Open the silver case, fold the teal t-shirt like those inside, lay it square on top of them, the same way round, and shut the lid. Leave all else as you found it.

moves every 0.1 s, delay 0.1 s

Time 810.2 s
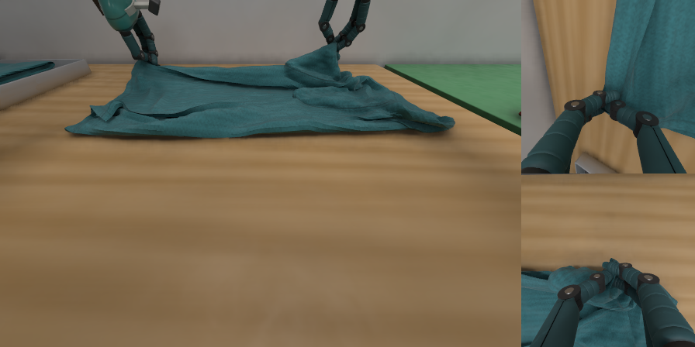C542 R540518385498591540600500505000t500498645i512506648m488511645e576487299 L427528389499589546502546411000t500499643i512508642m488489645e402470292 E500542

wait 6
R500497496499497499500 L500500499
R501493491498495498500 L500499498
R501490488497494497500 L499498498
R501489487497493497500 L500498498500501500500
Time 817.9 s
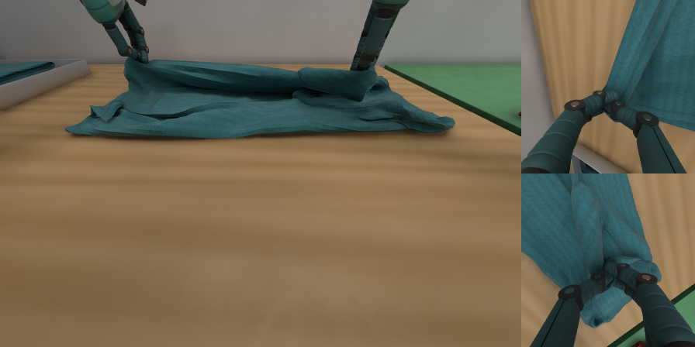C542 R544523344504596526540474588000t500500644i512502647m488511645e602482289 L428525378499589545501545411000t500499643i512508642m488489645e392467286 E500542

R500488509500499500500 L499495501500500499500
R500487511 L499495501
R501486512501498500500 L499495501
R501486513 L500495500
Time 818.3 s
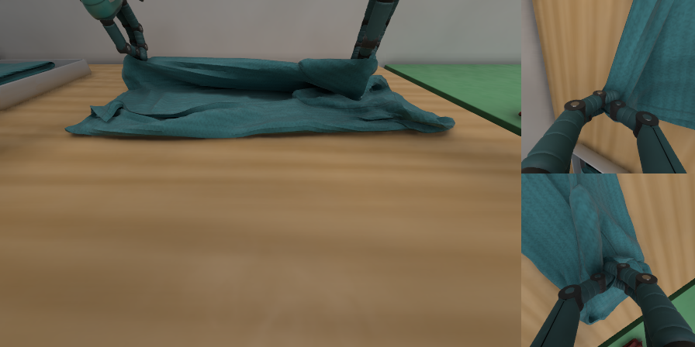C542 R543517348504596526539474588000t500500644i512502647m488511645e600479291 L428523378500589545501545411000t500499643i512508642m488489645e392466286 E500542

R501488514500498499500 L499495500
R500489516500498499500 L499495500
R501491517501498500500 L499496500500499500500
R502492518502499500500 L500496501
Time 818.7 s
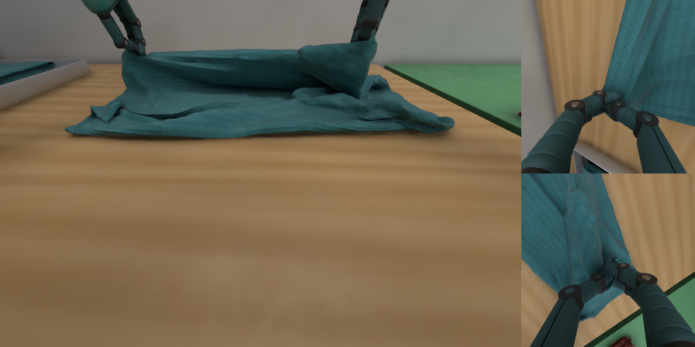C542 R543512354504596527537473589000t500500644i512502647m488511645e597476294 L427521378500589545502545411000t500499643i512508642m488489645e392465285 E500542

R502493520503499500500 L500496501
R502493522503499500500 L501496501
R503495524503499500500 L500496502
R504495524503498500500 L500496503
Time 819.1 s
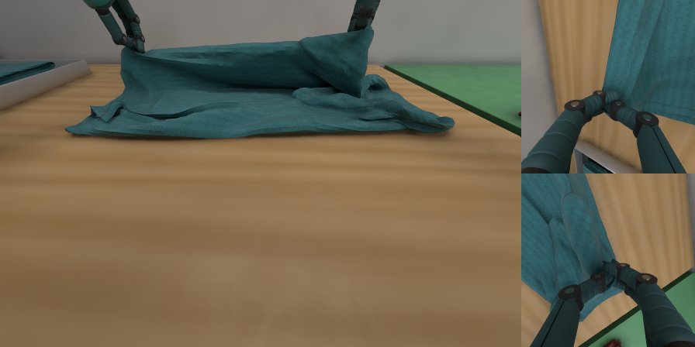C542 R544509363503595531536470589000t500500645i512502647m488511645e593474296 L428519378500589545502545411000t500499643i512508642m488489645e392465286 E500542

R504496524503498500500 L500497503
R503497524503499500500 L500498503
R502499522503499500500 L499500504
R502501521503499500500 L499501505
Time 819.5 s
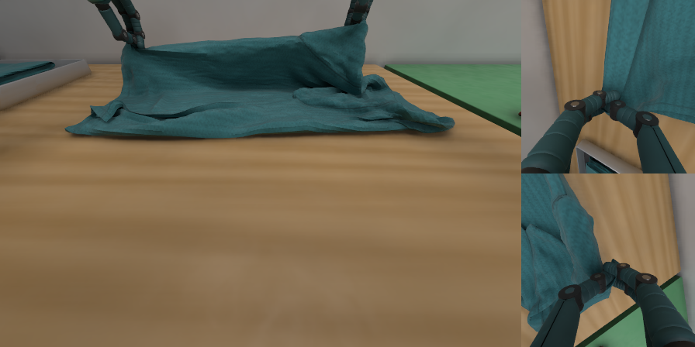C542 R545508375502594535534467588000t500500645i512502647m488511645e589472298 L427518380500589545502545411000t500499643i512508642m488489645e393464287 E500542

R502505520503500500500 L500503506i500514491
R502507519504500500500 L500505507
R501510517504500500500 L500507508
R502511516503500500500 L499508509
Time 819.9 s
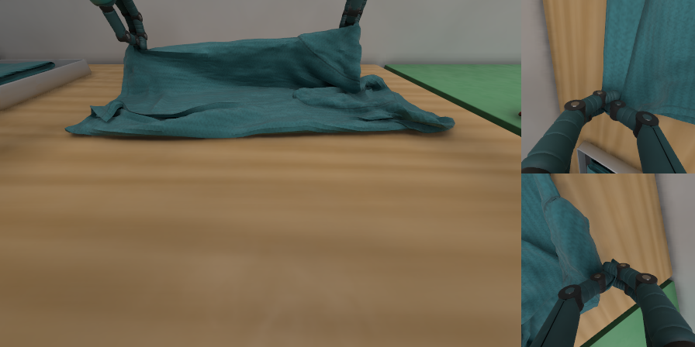C542 R546510383502592539534463586000t500500645i512502646m488511645e585473300 L427519382500589545502545411000t500499643i512508642m488489645e396466288 E500542

R501513515503500500500 L499509509
R501513515503500499500 L499509509
R501515513503500499500 L500509509
R501513511503501500500 L500509509
